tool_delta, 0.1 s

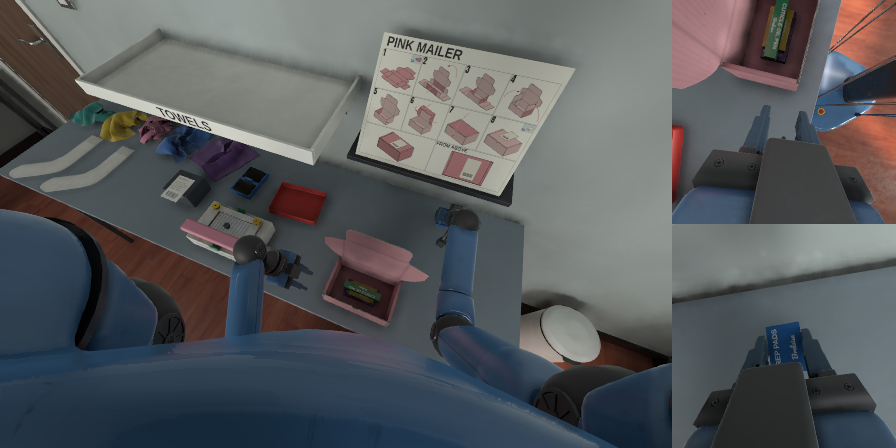R 406 783 486, 19 79 59, 94 2 -34, 48. L -95 736 230, 48 87 -4, -32 13 -94, 38. Base. Head 10 60. Camera 856, 0 87 50, 100 0 0

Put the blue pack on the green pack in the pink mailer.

R469535462501498495497 L500500500 B500500500 E500500
